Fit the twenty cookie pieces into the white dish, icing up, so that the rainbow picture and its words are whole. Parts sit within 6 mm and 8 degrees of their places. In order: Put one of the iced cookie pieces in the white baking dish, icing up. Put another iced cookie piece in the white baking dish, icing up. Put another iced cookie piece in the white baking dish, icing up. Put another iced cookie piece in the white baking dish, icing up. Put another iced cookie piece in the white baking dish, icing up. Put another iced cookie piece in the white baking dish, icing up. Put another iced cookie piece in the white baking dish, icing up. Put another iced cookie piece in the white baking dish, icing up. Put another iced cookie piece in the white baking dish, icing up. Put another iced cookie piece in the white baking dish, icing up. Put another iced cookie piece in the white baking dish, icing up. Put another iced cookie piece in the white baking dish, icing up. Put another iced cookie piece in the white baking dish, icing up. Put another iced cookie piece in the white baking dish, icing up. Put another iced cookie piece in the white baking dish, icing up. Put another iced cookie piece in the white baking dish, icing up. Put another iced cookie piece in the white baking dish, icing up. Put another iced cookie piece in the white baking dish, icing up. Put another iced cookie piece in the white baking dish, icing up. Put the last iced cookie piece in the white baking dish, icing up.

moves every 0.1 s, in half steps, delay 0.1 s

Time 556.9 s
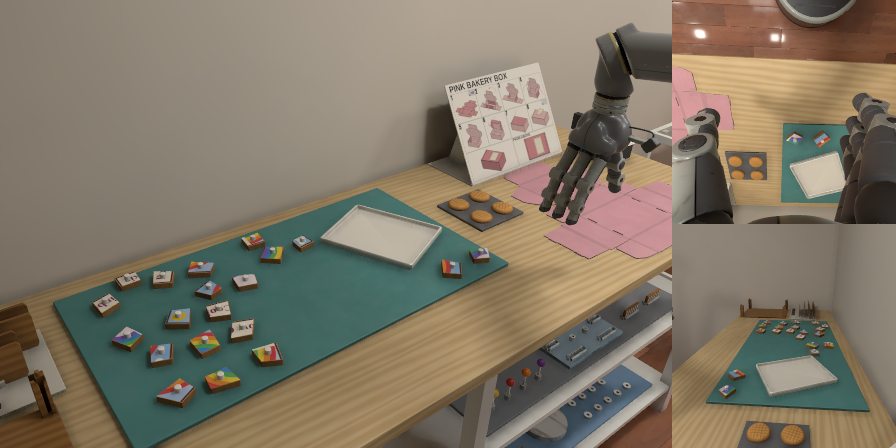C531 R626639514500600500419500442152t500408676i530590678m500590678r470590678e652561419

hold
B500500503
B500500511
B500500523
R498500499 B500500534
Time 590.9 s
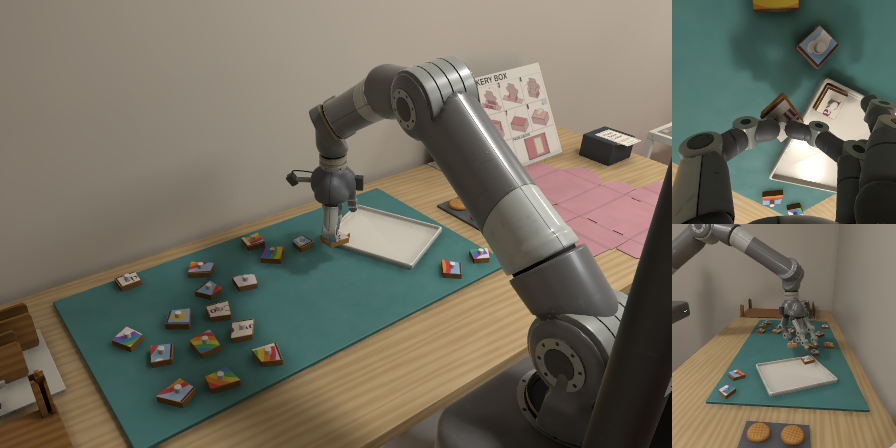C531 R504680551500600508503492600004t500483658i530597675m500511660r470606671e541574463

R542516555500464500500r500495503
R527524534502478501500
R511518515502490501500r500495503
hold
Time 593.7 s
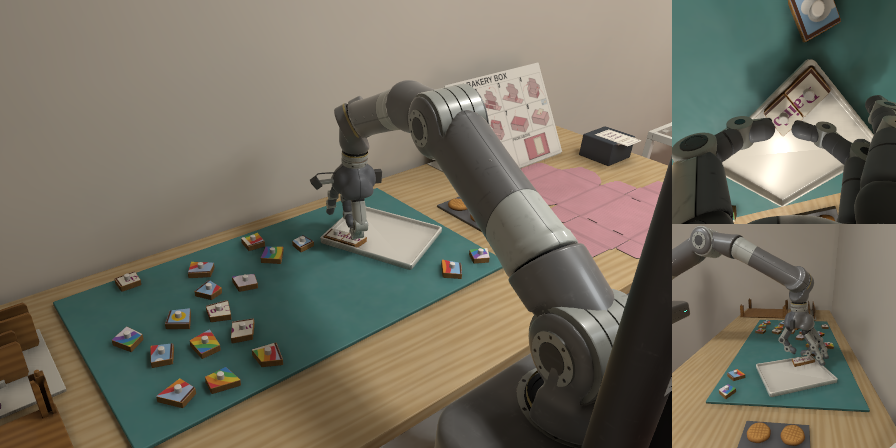C531 R510685560499600503480497598020t500477658i530609669m500520661r470611667e544583471

R453476433503548500500i500514489r500512491
R442488418504558498500i500511491r500508494
R437498414504564498500
R437500411504566498500i500504497
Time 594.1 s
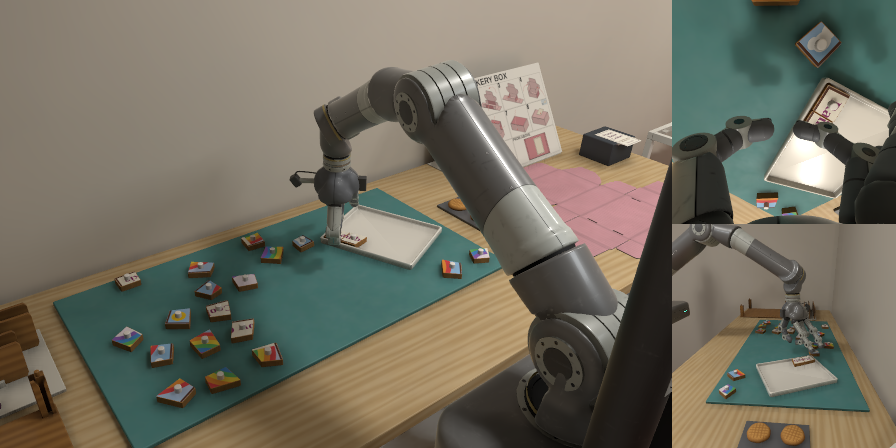C531 R498682543501600506523494597021t500477658i530623658m500521661r470624658e535571457

R438500412503566497500
R437500411503566497500r500501499
R437500411503568497500
R437500411504566495500
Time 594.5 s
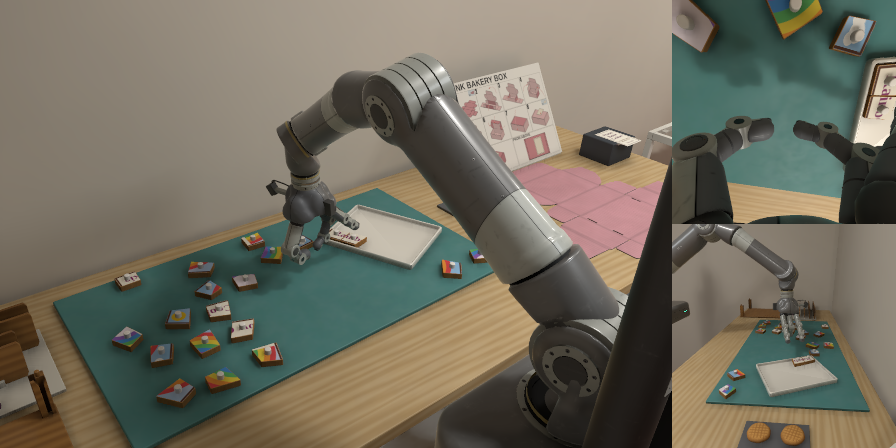C531 R485682523506600507568490573021t500477658i530625657m500521661r470623659e523567441

R435500413502566494500r500502498
R435500413501566496500
R437502414501566496500
R438500412500566494500
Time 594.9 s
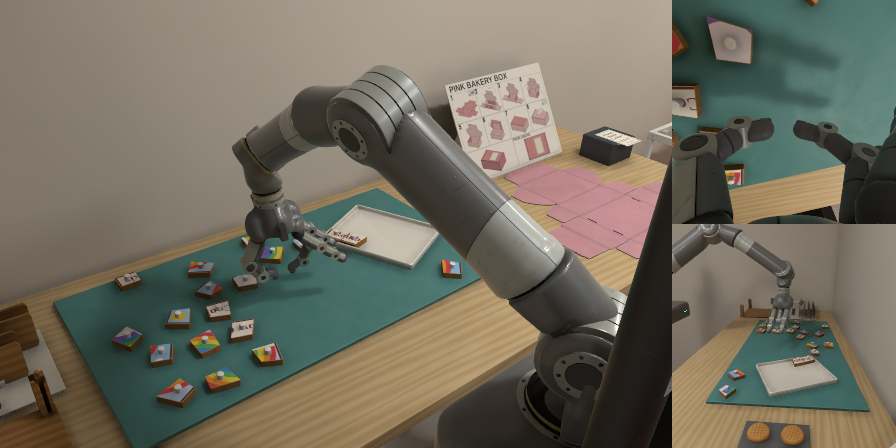C531 R471682503513599505595487529021t500477658i530625657m500521661r470623659e512569427

R439500415500564494500r500503497e464520459
R442508421498560496500
R450514430498554496500
R465530449498540496500
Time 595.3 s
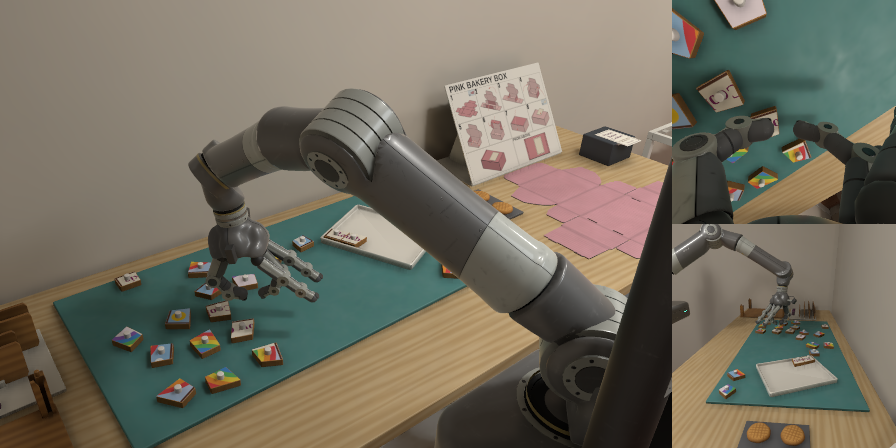C531 R459683485517599497597483484021t500477658i530625657m500521661r470622659e505573418

R476542469498524499500
R492530488
R498510499
R500498500
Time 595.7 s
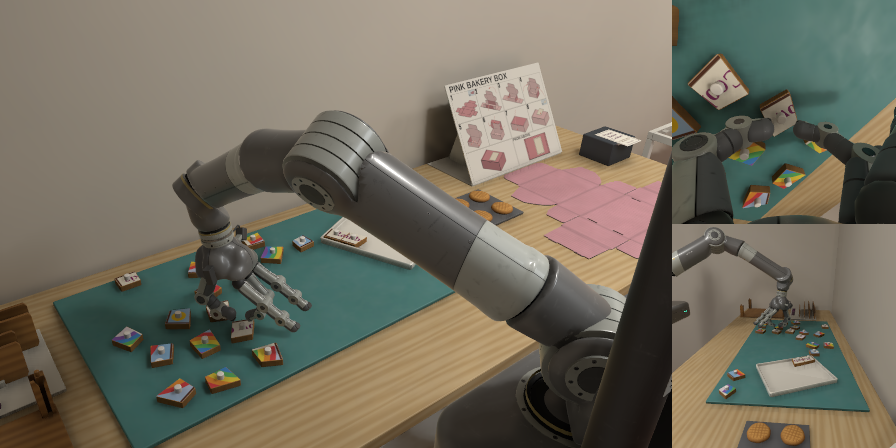C531 R456689480517598495595482473021t500477658i530625657m500521661r470622659e502577417

R500498500500500500500
hold
R502502501t500505500m500495500r500502498
R503510500m500494500
R503520497t500505500
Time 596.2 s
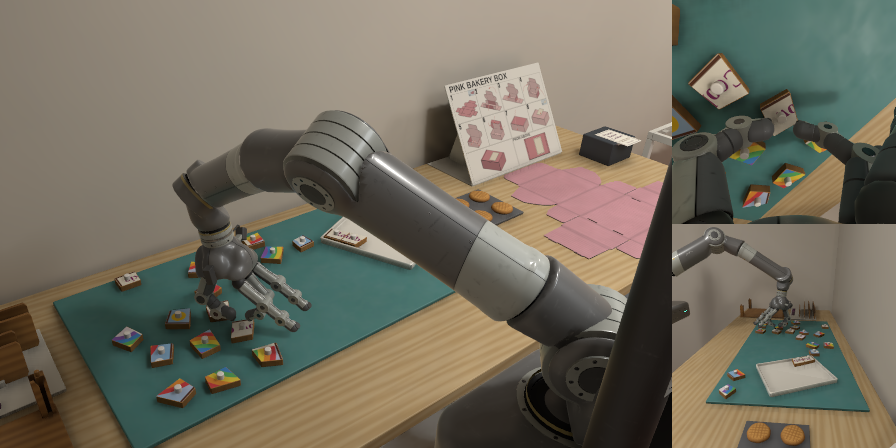C531 R456690480517598495595482473017t500478658i530625657m500519661r470622660e502578417

R501520498t500504499m500494499r500503497
R500512500t500504500m500494500
R500506500m500495500
Rt500504500m500495500
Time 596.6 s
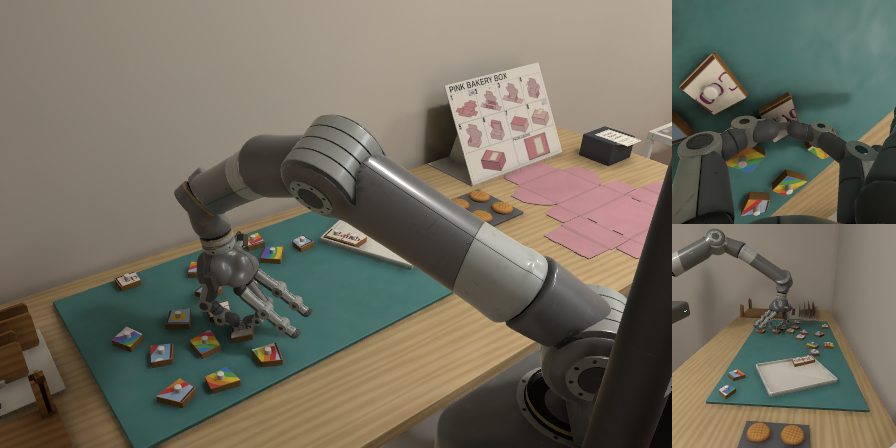C531 R456693480517598495595482473006t500483658i530625657m500512660r470621660e501579417

Rt500500499i500499501m500497498
Rt500502497i500496504m500495496r500501499
Rt500504497i500493506m500492495r500497503
R500498500t500504497i500493506r500493505
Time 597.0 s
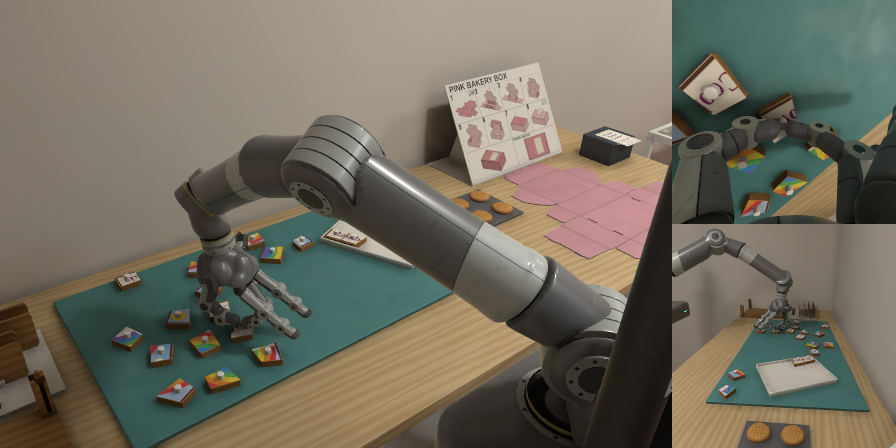C531 R456693480517598495595482473005t500483658i530622660m500512660r470619662e501579417

R500484500i500492506r500492506
R502468501i500492506r500492506
R509452508500492500500i500492506r500492505
R518444519500482500500i500492505r500493504
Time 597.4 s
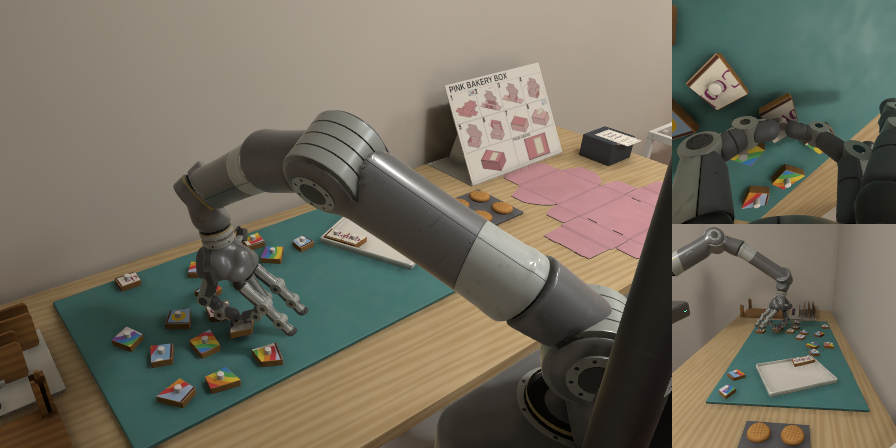C531 R457687481517598496595482476005t500483658i530612667m500511660r470610669e503576417

R535452539500466500500i500492505r500496502
R549466556500450500500t500505498i500493504m500492496r500494503
R559484567499440502500i500492504r500493504
R563496571499436502500
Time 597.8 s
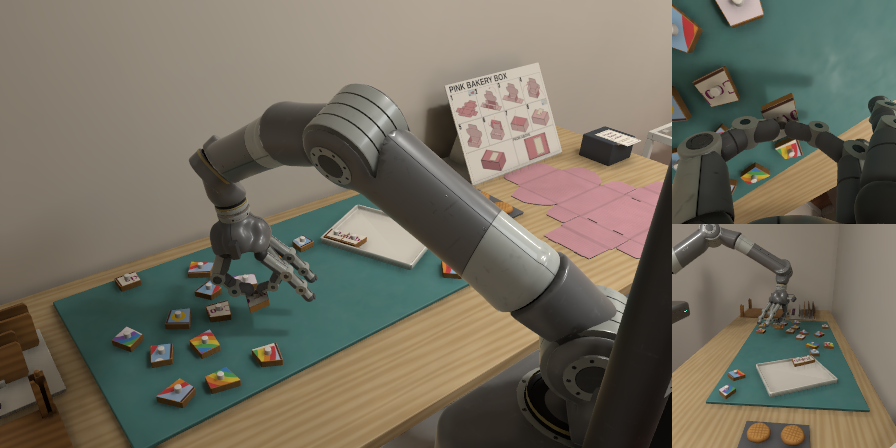C531 R467679492517598502598483510005t500483658i530603673m500511660r470602673e510569421

R565500572500434500500i500494503r500495502
R566498573502434501500i500494503r500497501
R568498572502434501500
R566498573500434500500r500497501
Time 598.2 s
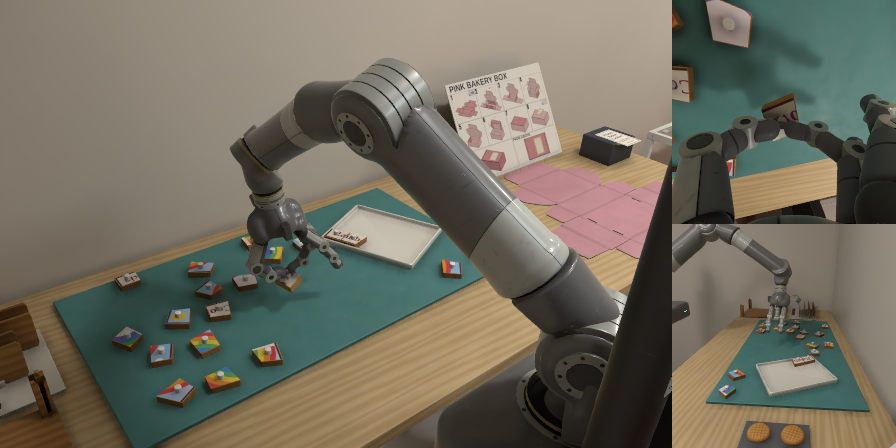C531 R481679509514599510580483557004t500483659i530596676m500510660r470597675e519563430

R566500573500434500500
R566500573499434502500
R566498573499434502500
R566498573502434501500
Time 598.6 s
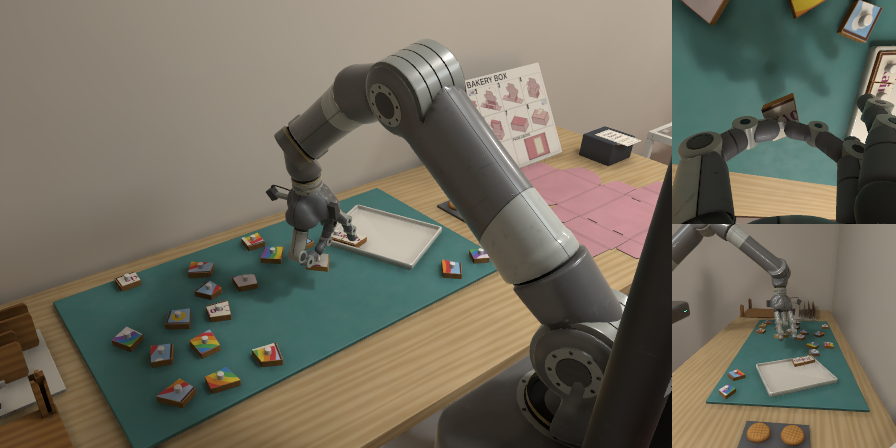C531 R495679526507599514541484590004t500483659i530595676m500510660r470594676e530561441

R566500573500434500500
R566500573499434502500
R568500574499434502500
R566500573500434500500
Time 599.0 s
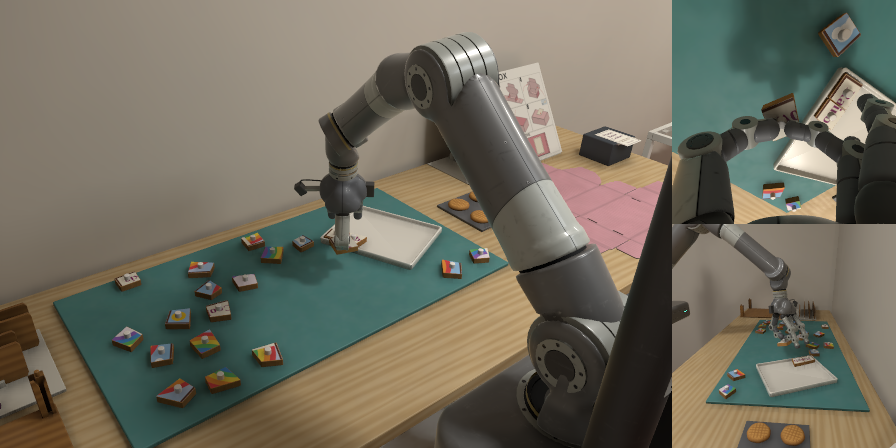C531 R510679542499599515492485599004t500483659i530595676m500510660r470594676e544562453

R562502569500438500500
R556508561500446500500
R540520542499460502500
R523528525500476500500
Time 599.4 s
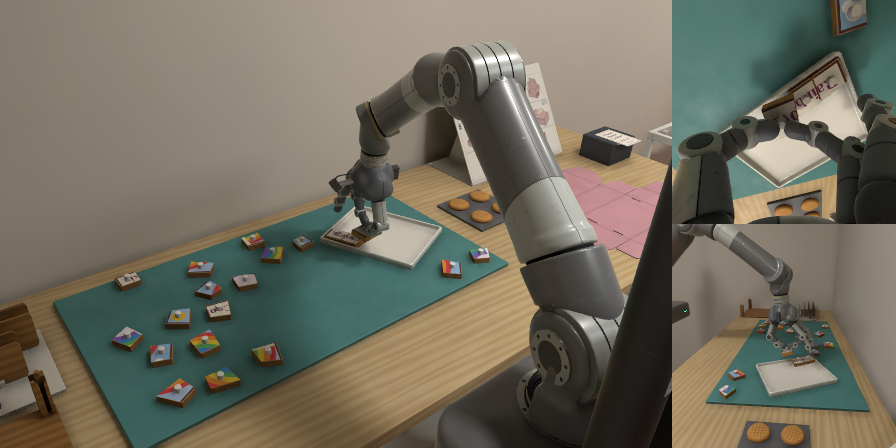C531 R521682555493599512453486587004t500483659i530595676m500510660r470594676e555568464

R509520511502490501500
R500506503502498501500
hold
R500500500
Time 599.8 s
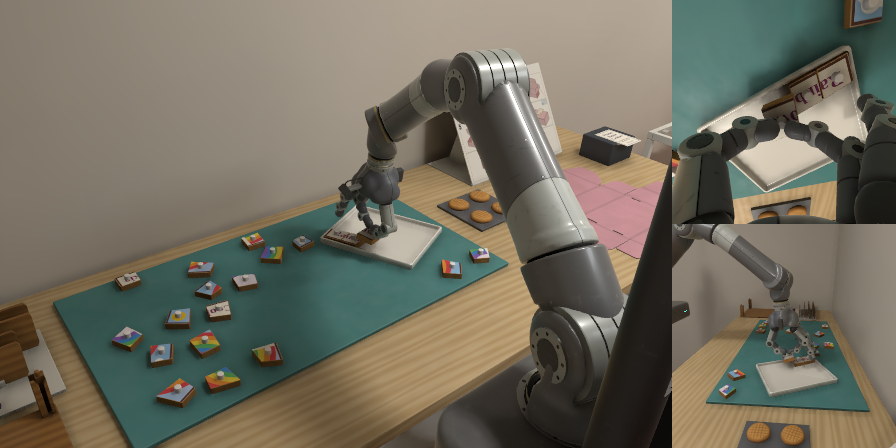C531 R522684557492599512449485585004t500483659i530595676m500510660r470594676e557569466

hold
hold
R500506497497494497500
R500512494493490496500t500506496m500493497
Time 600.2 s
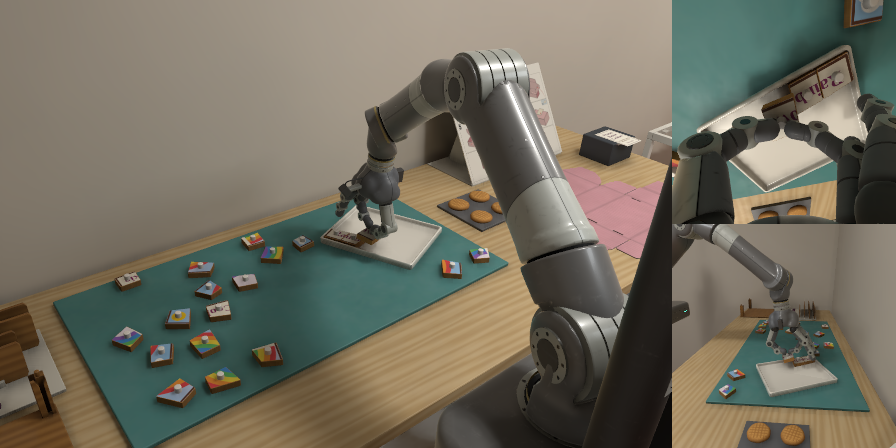C531 R522685557493599511448487584004t500483659i530595676m500510660r470594676e556570467

R500516497494492498500
R500518500
R497516500
R494518500
